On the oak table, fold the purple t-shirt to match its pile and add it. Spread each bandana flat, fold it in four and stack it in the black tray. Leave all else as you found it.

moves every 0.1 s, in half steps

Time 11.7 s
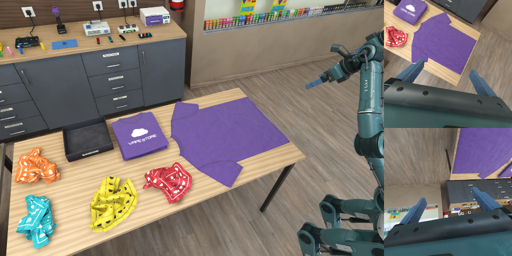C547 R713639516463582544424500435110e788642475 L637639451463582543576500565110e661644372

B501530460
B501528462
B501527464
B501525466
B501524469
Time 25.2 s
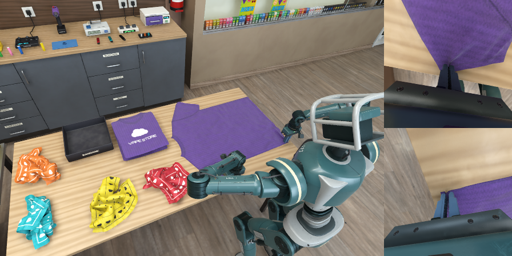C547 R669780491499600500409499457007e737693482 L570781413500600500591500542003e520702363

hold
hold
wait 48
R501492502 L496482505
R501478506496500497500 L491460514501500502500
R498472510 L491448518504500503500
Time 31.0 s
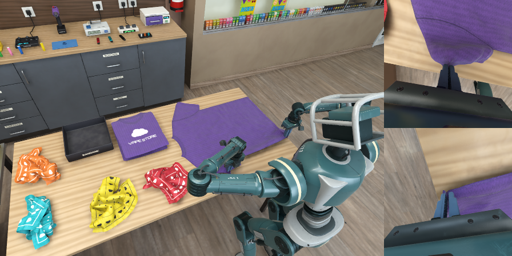C547 R667770496502600497410500457007e736689482 L565761422498600504591500542003e520696362

R493476517497500499500 L485450532503500501500
R491476518496502497500 L483452536503500501500
R491478518 L482454539504500503500
R492478520497500499500 L483456540505500502500
R491480522 L481458541
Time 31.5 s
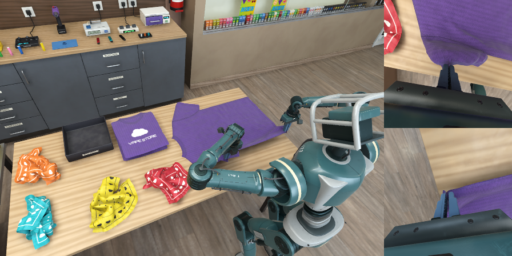C547 R665763501503600494409500458007e733687483 L561748432497600508591500542003e520692366

R489480522497500499500 L480462544504500503500e503478523
R489482522 L479466547504500503500
R490484523497500499500 L479468547504500503500
R490486525496500497500 L477472548
R490488525 L476476550505500502500
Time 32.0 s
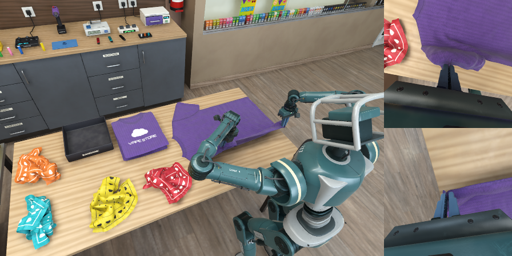C547 R662759507504600491409500458007e729685485 L555739445495599510591500542003e521687374

R490490523499500498500 L476480550
R488492524497500499500 L476484550504500503500
R489496526497500499500 L477488552504500503500
R490498525e479496507 L478492549
R494498514e484492504 L486496530503500501500
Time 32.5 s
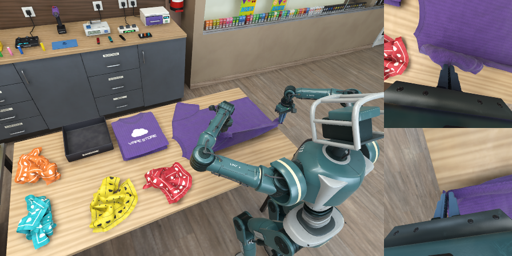C547 R659757514505599489409500458007e723685487 L548735459493599513590500543003e523686382

R497498504500500500500e494496501
L500500500
hold
hold
hold
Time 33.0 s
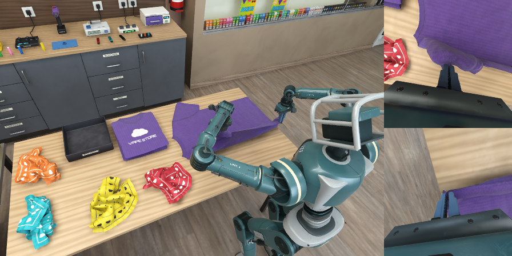C547 R659757514505599489409500458007e722684487 L548736459493599514590500543003e523686383

hold
hold
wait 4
R495500512499500498500 L490502523503500501500
R490502523497500499500 L480502544e507496528
R487504527497500499500 L476506553503500501500e510494533
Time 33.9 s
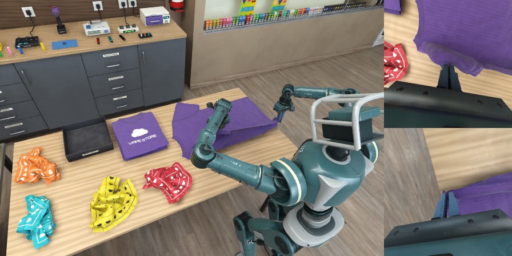C547 R658757517505599488409500458007e720685487 L545736465493599515590500543003e524686386

R489506526497500499500 L476510553505500502500
R490506523497500499500 L476516550
R489508526497500499500 L476520550505500502500
R489512526 L478522549
R490514523499500498500 L480526549504500503500
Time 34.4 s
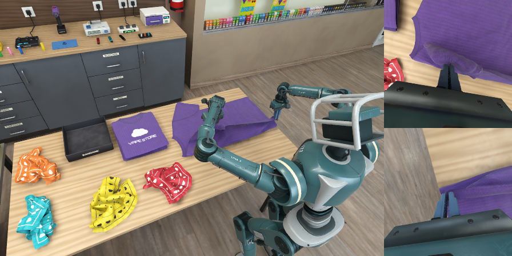C547 R654760524506599486409500458007e712688489 L539741479491598518590500543003e527687395

R491514522498500496500 L479530547504500503500
R489516522 L478534545505500502500
R489518522497500499500 L479538542
R492520520 L481540541504500503500e516514532
R492522520497500499500 L483542540505500502500e516516530
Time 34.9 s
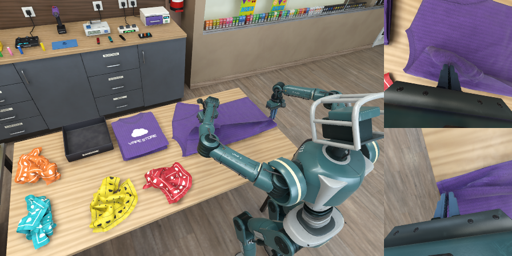C547 R652765529508598483409500458007e704692491 L533751491490597521590500543003e531692404

R491522518 L483542538505500502500e516518526
R491522518499500498500 L483546533
R493524517497500499500 L485548532504500503500
R494524514497500499500 L489548531505500502500
R495522512 L489546526
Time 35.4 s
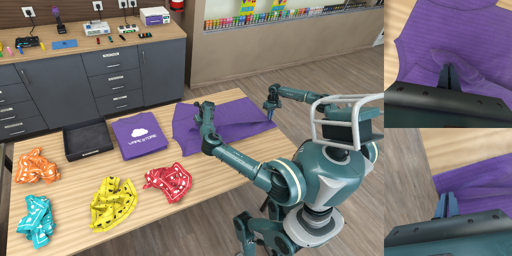C547 R650771534509598480409500458007e695698491 L529764500488596525590500543003e536699412

R497514508499500498500 L492528515503500501500
R499504503
hold
hold
hold
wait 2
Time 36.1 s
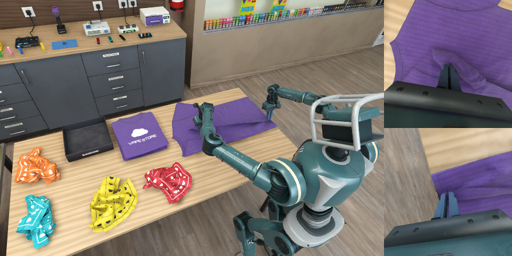C547 R649772534509598480409500458007e693700491 L528766501488596526590500543003e537701413

R502492495 L504484491497500499500
R505484488 L510468479495500498500
R507478483498500501500 L512458471494500496500
R508478480497500499500 L515458468494500496500
R509478478 L516458465494500496500
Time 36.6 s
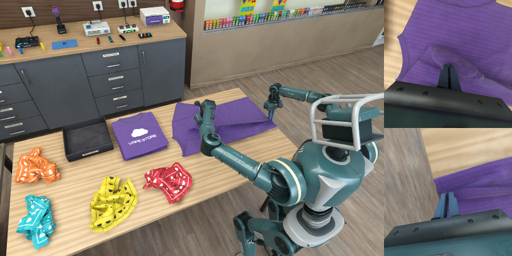C547 R651768531509597479409500458007e698696491 L531758495490597522590500543003e534697409

R510476475 L518454461492500497500
R510476472497500499500 L520452456491500496500e485466472
R512478471 L523454452491500496500e485470472
R515480468 L523456448491500496500e485476472
R517480467 L524456445491500496500
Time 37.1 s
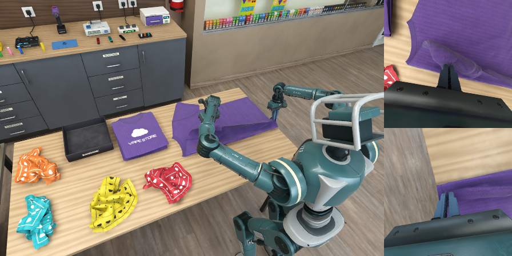C547 R654762523510597478409500458007e707691490 L537746483493599514590500543003e530690402

R518482466 L524456442491500496500
R517488464 L528462441491500496500
R516496465e530486493 L528468441489500497500
R516504465e524486494 L527474439488500495500
R514510466e524494494 L526482442488500495500
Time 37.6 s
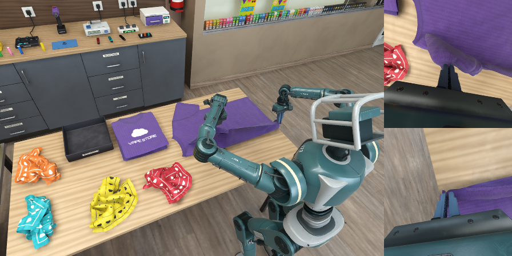C547 R658760514510597479409500458007e716687489 L544736467497600506590500543003e526685392

R514514470e522502495 L525490444488500495500
R511516474e521506496 L524500447
R510516477 L521510453496502497500
R510518479 L517520460
R508518485 L517526467
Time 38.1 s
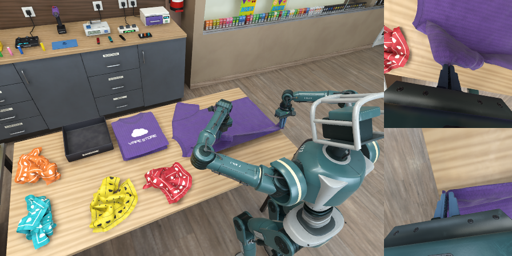C547 R662764507510597478409500458007e721688488 L551737453500600500591500542003e523686384

R504510491 L511518481
hold
hold
hold
hold
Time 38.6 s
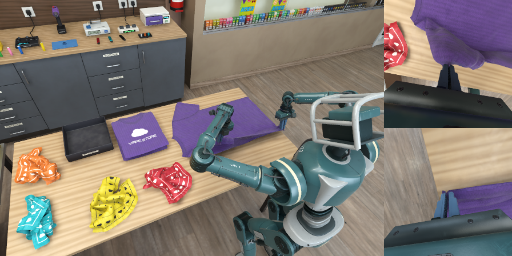C547 R662765506510597478409500458007e722688487 L552739451500600500591500542003e523687382

hold
hold
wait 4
R501504497 L503508489
R503506492 L506516477
R503508489 L509522470
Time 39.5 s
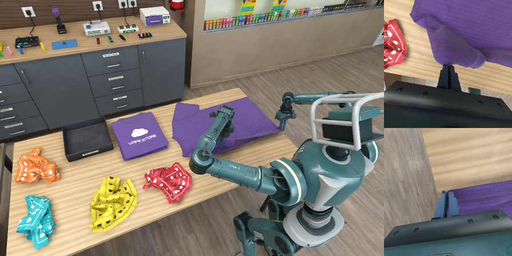C547 R663766505510597478409500458007e723689487 L553741448500600500591500542003e522688381

R503510487 L510526468
R504512487 L510530468
R507512487 L513532469e496508479
R507512487 L512534471e496506479
R505512488 L511534474
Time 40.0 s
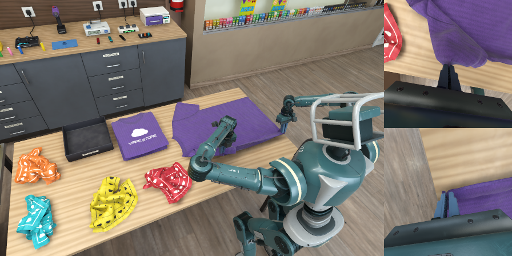C547 R664769501510597478409500458007e724690487 L556750439500600500591500542003e521691375

R503512489 L509530478
R503508492 L507522483
R502500499 L501502497
R496492506497500499500 L495482512
R495488512 L490472521
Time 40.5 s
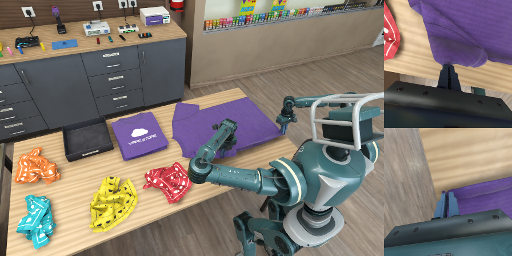C547 R664769501510597477409500458007e725690487 L557751438500600500591500542003e520692373

R495488512496500497500 L488470524
R495488512496500497500 L487472527
R493488513 L485474528
R493490513497500499500 L486478530
R493490513495500498500 L485482532
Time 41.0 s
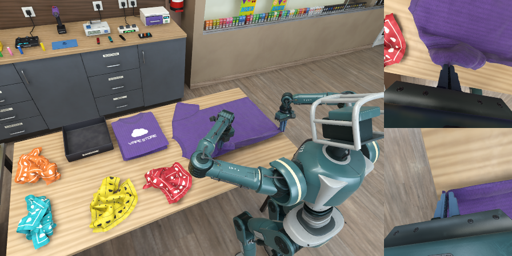C547 R662766504512596474409500458007e721690488 L553744446500600500591500542003e521689378

R492494515495500498500 L483490536
R490496516496500497500 L482496539
R491500518496500497500 L479502542e508492529
R491500518495500498500 L479504547
R490502521495500498500 L478506549
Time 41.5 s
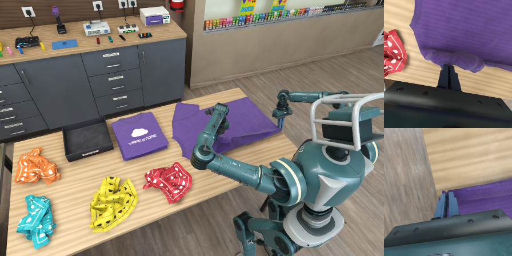C547 R660766509514594469409500458007e716691489 L547744458500600500591500542003e523688386

R490502523496500497500 L477510548
R491502522496500497500 L476512546
R490502521495500498500 L480514544
R489504519495500498500 L481520541
R489504519496500497500 L480530540
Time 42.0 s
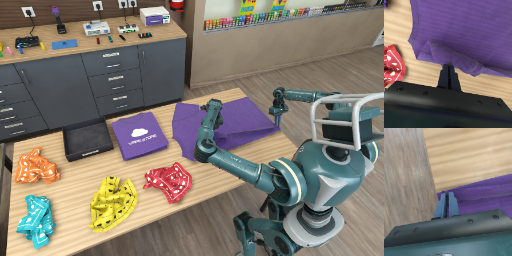C547 R657767515516592465409500458007e708694491 L541748470500600500591500542003e527690396

R491508518 L481536537
R491512518497500499500 L483538533
R494514519497500499500 L485540532
R493514517496500497500 L485540532e516512532
R492514515 L485538532
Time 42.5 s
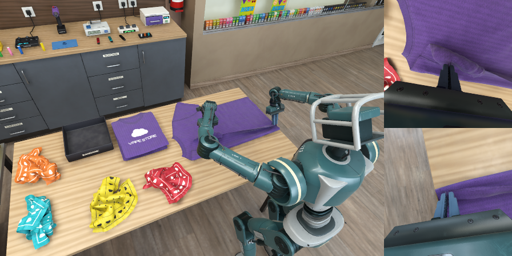C547 R655770519517591462409500458007e699698491 L537759479500600500591500542003e531695404

R494514514497500499500 L486536530
R496514513 L487534527
R495514512 L487532527
R494514510 L489532526
R495512512 L491532522
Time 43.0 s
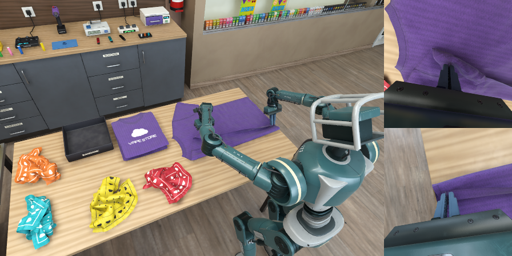C547 R653774523518591461409500458007e693702490 L533768486500600500591500542003e536700412

R497512511 L490530521
R496512509 L491528518500498500500
R495510507 L493526517
R496510506 L494524514
L495514507
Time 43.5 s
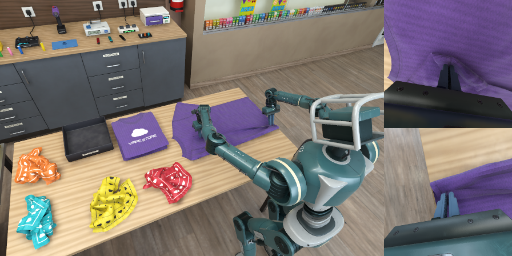C547 R652777525518591461409500458006e688705490 L531775491500600500590500543003e541705418

R501502502
hold
L500500500
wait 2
R500500500500500500524 L500500500500500500527
hold
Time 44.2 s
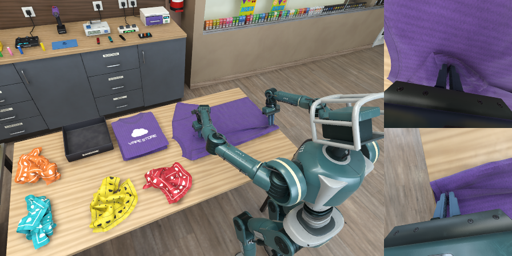C547 R652777525518591462409500458012e688705490 L531776491500600500590500543013e542706418

hold
hold
hold
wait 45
L500498500
R496486509505500502500 L496484509
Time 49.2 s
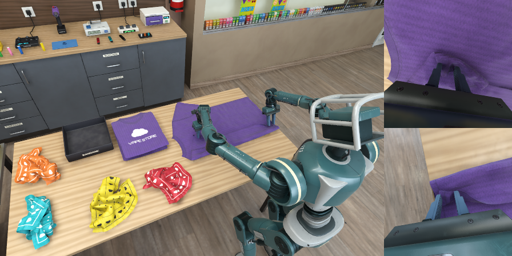C547 R652777525518591462409500458030e688705490 L531775491500600500590500543030e542706418

R492470520512500505500 L491466518
R491456518514500506500 L495452516
R492450506514500506500 L500444504
R491442496514500506500e544444502 L507436492e481460485
R490434489513500507500e540440500 L513430482
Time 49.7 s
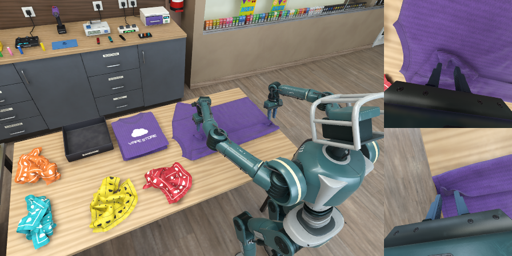C547 R650763527512596475409500458030e696695491 L531760492500600500590500543030e542699419

R486430487513500507500 L521426476
R485430483514500506500 L526428471
R484430481514500506500 L528430467
R486432478513500507500 L530434467
R490436471510500506500 L533438463
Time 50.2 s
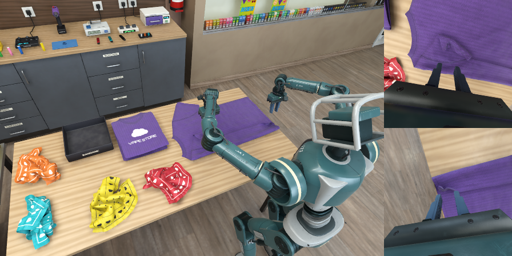C547 R646744522506599487409500458030e705681489 L538741484500600500590500543030e535689410

R492438466510500506500 L536442461e484468470
R495442460509500504500 L539446458e485466467
R498446456509500504500 L540450455
R499452454509500504500 L538458456
R499456455508500503500 L537464458
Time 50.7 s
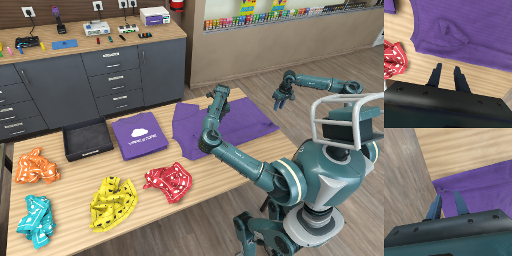C547 R645729510502600497409500458030e714672485 L549728472500600500590500543030e531681401

R499462458506500504500 L536468461
R500470462506500504500e518476486 L532474466
R502482477 L519486479
R501494493 L505494493
L501500502
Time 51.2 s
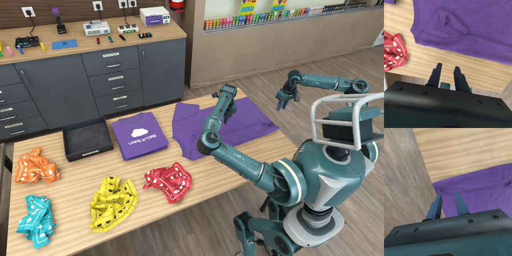C547 R645723504500600500409500458030e718667483 L555723466500600500590500543030e529679397

L501502502
R500502500500500500490 L500504500500502500520
R507516505 L494518505504500503500
R517534511503500501500 L488536511506500504500
R524548517504500503500 L483550515508500503500
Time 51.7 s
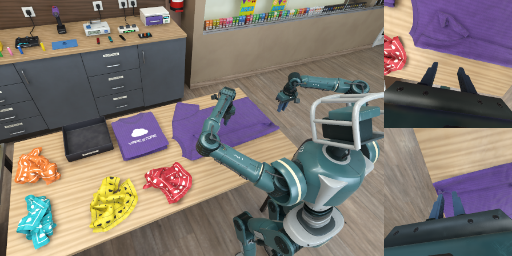C547 R648728505499600502409500458020e720669483 L553729468499600503591500542050e529681397

R525556518505500502500 L481556516509500504500e493520495
R526562520505500502500 L480562517510500506500e493518490
R526566520506500504500 L481568519512500505500
R524570521506500504500e523528502 L481572521512500505500
R522574520506500504500e517526502 L481574521513500504500
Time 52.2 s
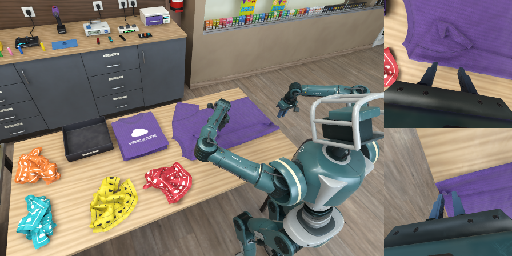C547 R654746511497600507409500458020e726677484 L548747473494599513591500543050e527688396

R517576520506500504500e513528503 L481576521513500504500
R515576520508500503500 L483576520512500505500
R512574519508500503500 L486574521512500505500
R508572516 L490572521511500503500
R503566514503500501500 L492568520506500504500
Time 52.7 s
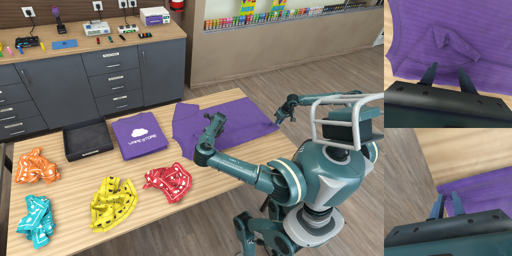C547 R658767516495599512409500458020e728686485 L544767478489597523591500542050e526697396

R500562513 L491562518
R501556511 L494554514e510522520
R501548511 L496548513e509516518
R496528513e483510506 L495528516502500499500
R493510517 L496508522
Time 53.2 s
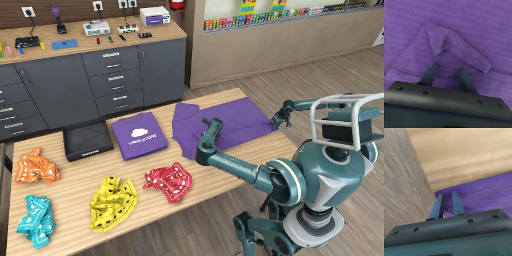C547 R657778520494599513409500458020e724692487 L542779483489597524591500542050e529703401

R490498521 L495498530503500501500
R490502523 L497502533
R489500526 L497500538
R488500529 L496500540
R486500530 L494500541503500501500
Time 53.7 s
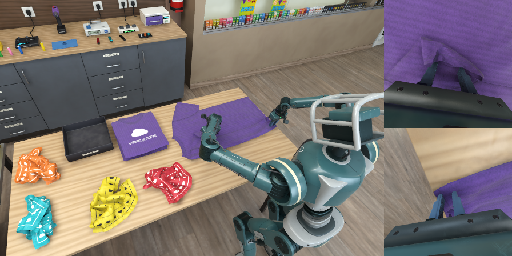C547 R654779527494599513409500458020e719693489 L541779493488596524591500542050e533705408

R487502531 L493500544
R485500532 L494502546503500501500
R485500532 L494502546
R486500530 L495500543503500501500
R488502529 L494500541
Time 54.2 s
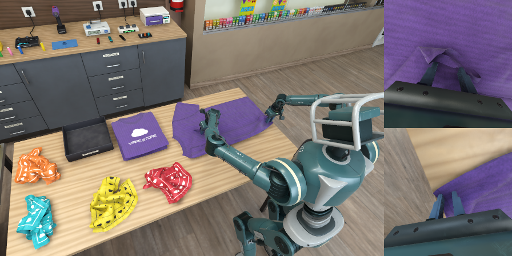C547 R650779535494599512409500458020e713695490 L539779505488596526591500542050e541707417

R490500528 L495502539503500501500
R489500526 L494502537
R490502523 L494500532503500501500
R492500520500500500510 L496498527501500502490
R494480510 L498478514500500500490
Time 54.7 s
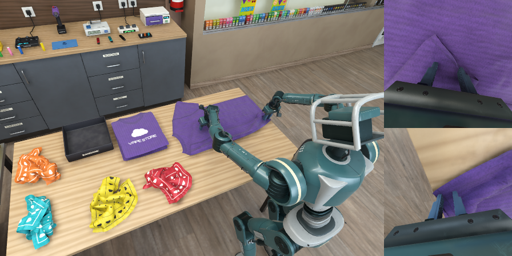C547 R648778541494599512409500458028e707698491 L538779513487595527591500542044e550710425

R496460500 L501454502497500499490
R497444495 L501438493495500498490
R497440490 L506434490495500498500e489458497
R497436486497500499500 L506430486492500497500
R496432479495500498500 L509428478491500496500
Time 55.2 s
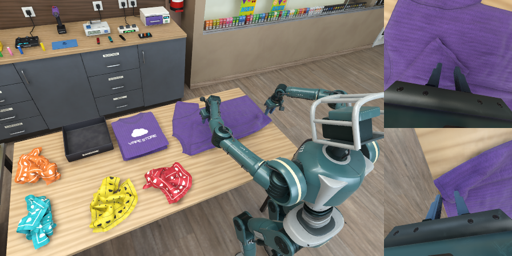C547 R647763538495599511409500458030e709690490 L539761511489597522591500542030e548701425

R495430473495500498500e508460494 L511426469491500496500
R497428468495500498500e509454491 L514426461489500497500
R498428461494500496500e511460490 L518424452488500495500
R498428456494500496500e512462489 L524426445488500495500
R497430450495500498500e515466490 L526430437488500495500
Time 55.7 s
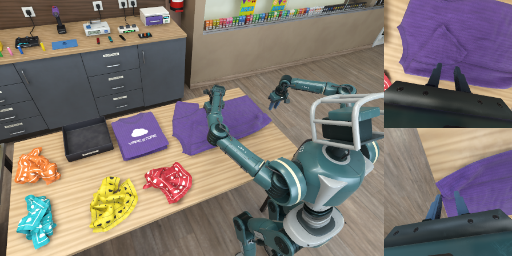C547 R646743528497600507409500458030e712679488 L544741499494599513591500542030e542690418

R497432445495500498500e514466488 L528434432490500494500
R498438443494500496500 L530440426491500496500
R497442441494500496500 L530446424489500497500e474466455
R498448440495500498500 L530452424489500497500
R499454442496500497500 L530458426491498496500
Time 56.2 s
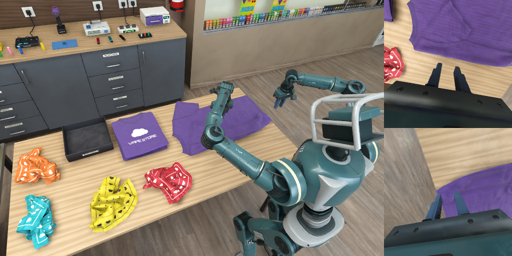C547 R645727512499600502409500458030e716671484 L552726478497600504591500542030e534681406

R498460445496500497500 L530466431491498496500
R498466452 L524474438491500496500
R499482471497500499500 L516484460
R500494491
hold
